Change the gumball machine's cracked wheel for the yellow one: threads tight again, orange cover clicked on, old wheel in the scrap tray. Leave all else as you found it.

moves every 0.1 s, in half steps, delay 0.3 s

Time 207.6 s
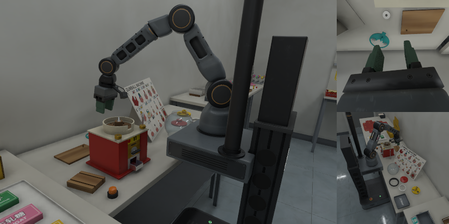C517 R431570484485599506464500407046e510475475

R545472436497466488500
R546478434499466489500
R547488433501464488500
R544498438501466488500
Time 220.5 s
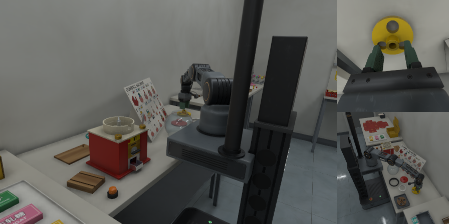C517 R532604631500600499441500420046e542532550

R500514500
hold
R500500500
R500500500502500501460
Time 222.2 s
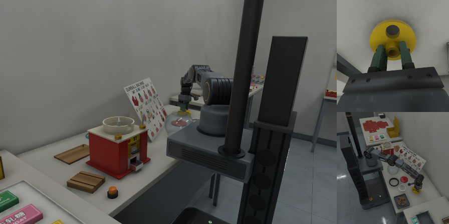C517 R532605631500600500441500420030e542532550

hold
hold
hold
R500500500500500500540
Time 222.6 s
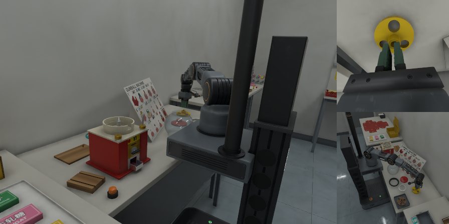C517 R532601631500600500441500420005e542530549

R500500500500500500540
R500500500500500500540
R500500500500500500540
R500500500500500500538
hold
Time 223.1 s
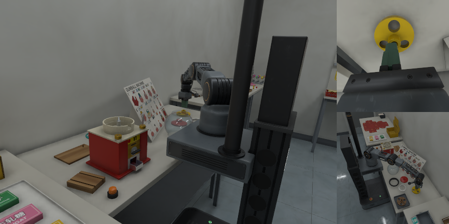C517 R532601631500600500441500420000e542530549

hold
hold
hold
hold
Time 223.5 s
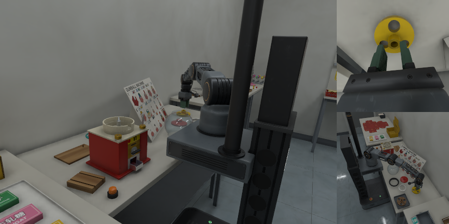C517 R533601631500600500441500420036e542530549

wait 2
R496512499
R491526498
R494538498
R498538499
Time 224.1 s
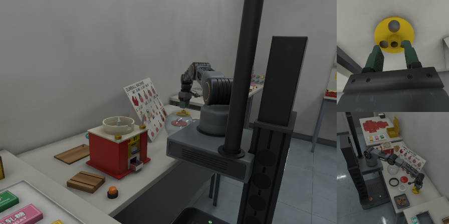C517 R532601631500600500441500420047e542530549

R501534498
R500524500
R500514500
hold
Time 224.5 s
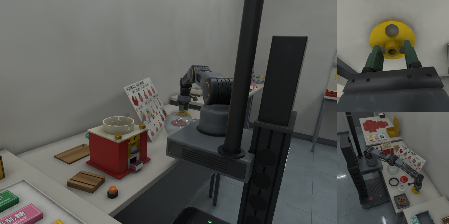C517 R531609630500600500441500420047e542534550

hold
R500498500500500500460
R500500500500500500460
R500500500500500500460
hold
R500500500500500500460
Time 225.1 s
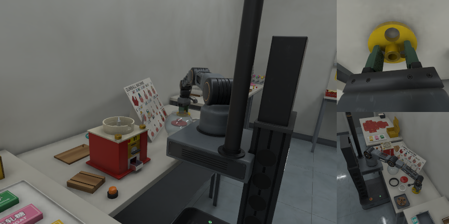C517 R531611630500600500441500420047e542537550

R500500500500500500465
hold
hold
R500496500
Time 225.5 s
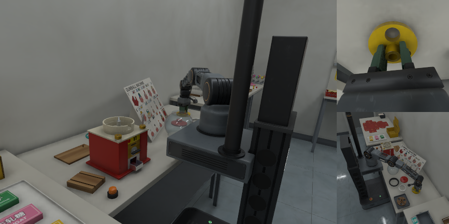C517 R531611630500600500441500420030e542537550

R500480500
R500462500
R500452500
R500454500
R500470500
hold
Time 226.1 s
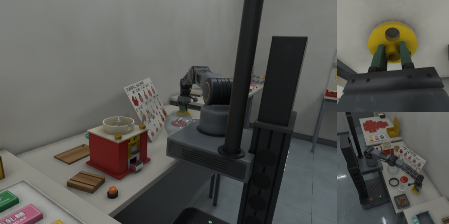C517 R531608630500600500441500420029e542534550

hold
R496478492
R489456479
R479440456500498500500
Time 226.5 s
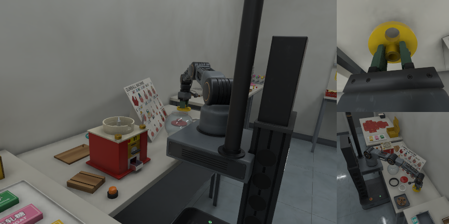C517 R531601630500600500441500420029e542530549

R470440431
R464440416500496500500
R460444408
R459452407498496499500
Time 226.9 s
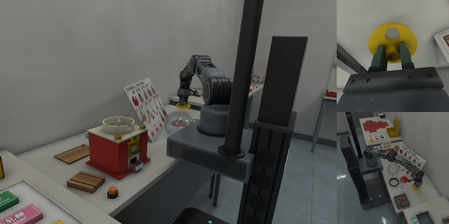C517 R529594626500600500441500419029e541518546

R458456404498496499500
R457458403
R457460403499496502500
R458464404
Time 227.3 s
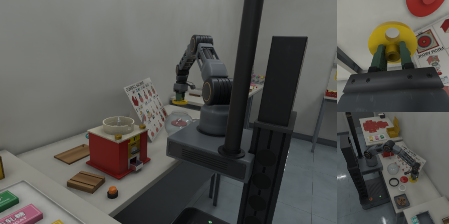C517 R521583607500600501443501418029e538495534

R457466403497496500500
R455466402498496499500
R455468404
R457470403500496500500
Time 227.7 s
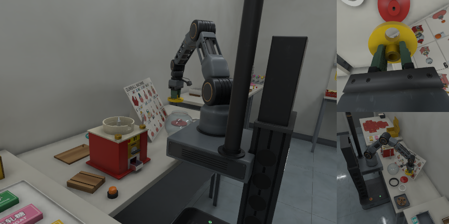C517 R512575587500600501445500416029e535480519

R456470400
R455472402499496502500
R454472403497496500500
R453474400
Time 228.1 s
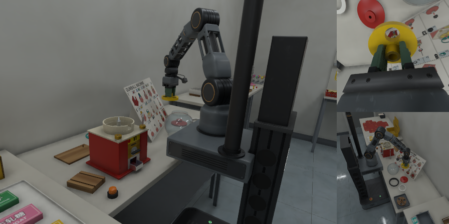C517 R503568566500600501447501415029e535471503

R453474400500498500500
R453476400500496500500
R453476400
R453478400497496500500
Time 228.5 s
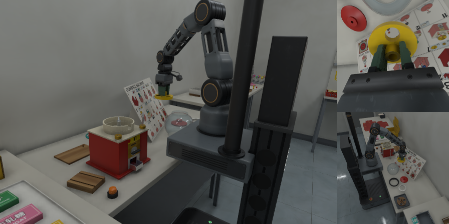C517 R493563545500600500449500414029e537466490

R455480399
R453482400500496500500
R452482399500496500500
R452484399
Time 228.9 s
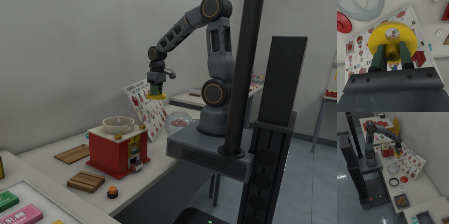C517 R484558524500600500452500413029e541464480

R450484398499496502500
R450486398499496502500
R452488399498496499500
R452492396498496499500
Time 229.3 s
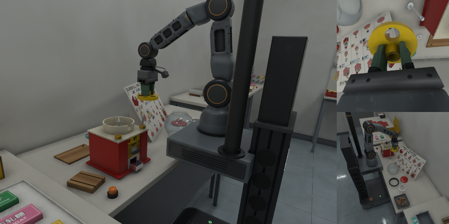C517 R475554502500600501454501411029e543464475

R450496398499496502500
R450502398499496502500
R452510399
R456522407500498500500
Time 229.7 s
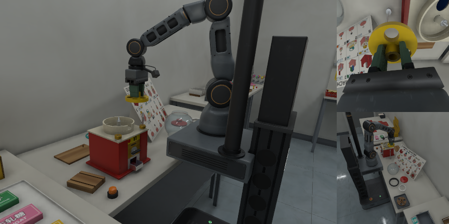C517 R465552481500600501456501410029e540464473

R463534421
R477540452
R489540479
R495524494
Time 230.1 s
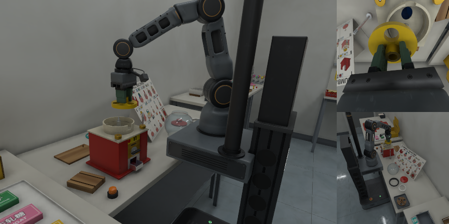C517 R456554460500600501458501409029e530466469

hold
R497500500
hold
hold
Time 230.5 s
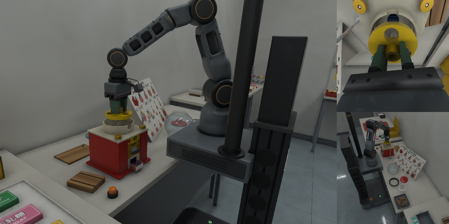C517 R453562454500600500458500409029e524468467

hold
R503510500
R503520500
R501522498
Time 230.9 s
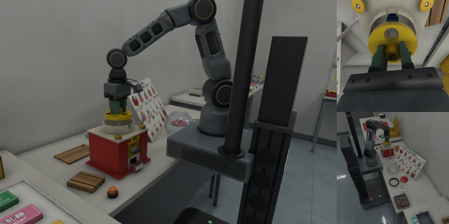C517 R452562454500600500458500409029e524468467

R500516500
R500514500
R502512501
R500508500
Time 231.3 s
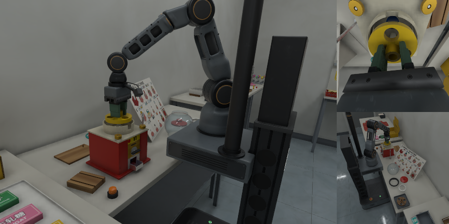C517 R453566454500600500458500409029e522469467

hold
hold
hold
R500518500
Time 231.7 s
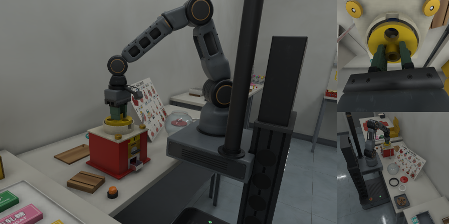C517 R453568454500600500458500409029e521470466

R500538500
R502542501
R502530501
R502514501
R500504500
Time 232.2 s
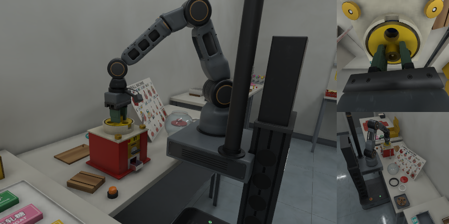C517 R453572454500600500458500409029e519471466

hold
hold
hold
R500500500500500500517
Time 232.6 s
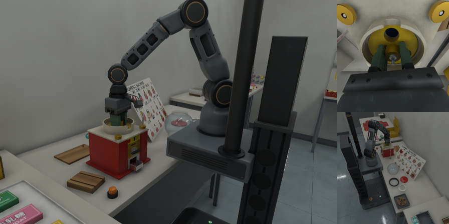C517 R453576454500600500458500409029e517472466

hold
hold
hold
hold
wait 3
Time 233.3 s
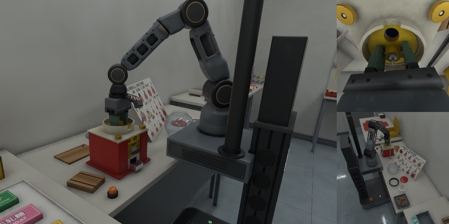C517 R453576454500600500458500409044e517472466

R500476500
R499452502500500500467
R499440502
R495444506
R480462525503506502500
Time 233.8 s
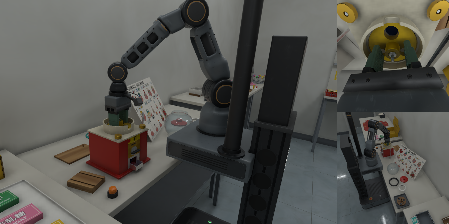C517 R453572454500600500458500409046e518471466

R465482549505514506500
R452506572505522509500
R441520586507526513500
R437530590509528515500
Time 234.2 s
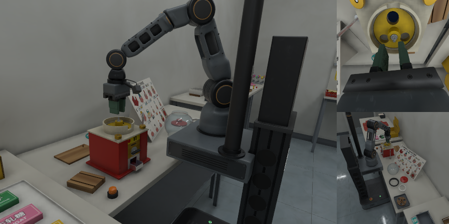C517 R450563457498600501456500410020e523469467

R438538589510528513500
R439544592510528513500
R441546589510528513500
R442550587513528513500
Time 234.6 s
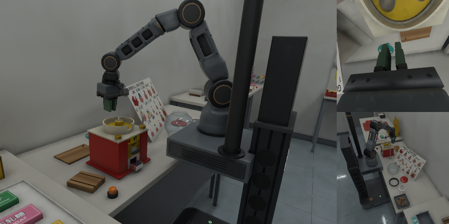C517 R438567475490599507439500420013e516472471

R444554585514528511500
R445560584514528511500
R446564582514528511500
R452570572513528510500
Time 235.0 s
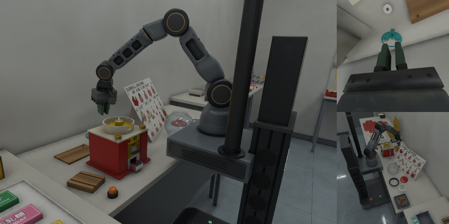C517 R426577494485597518425500434013e504479477

R459572559511524509500
R474564540509516505500
R486550522
R494528508
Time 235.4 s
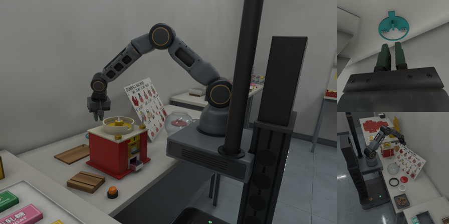C517 R415590510484594530413500451013e492492482

R499510502500500503500
hold
hold
R501518498
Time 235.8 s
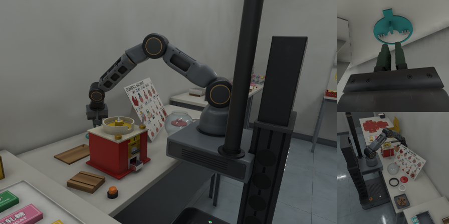C517 R412599514484593533410501456013e486501485

R501538498500498500500
R498548499
R498544499
R501536498
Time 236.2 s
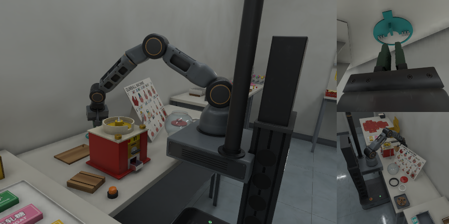C517 R412602514483593533410500456013e485501485

R500526500
R500514500
hold
hold
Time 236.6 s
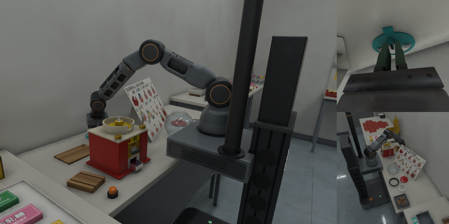C517 R412610514483593533411500455013e482507485

R502500501500500500487
hold
R500500500
hold
hold
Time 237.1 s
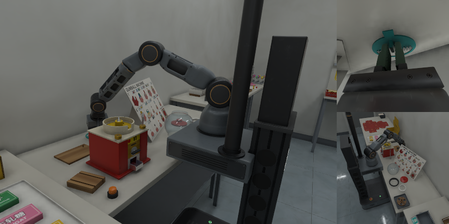C517 R412611514483593533411500455013e482508485

hold
R500496500
R500480500
R500462500
R500452500
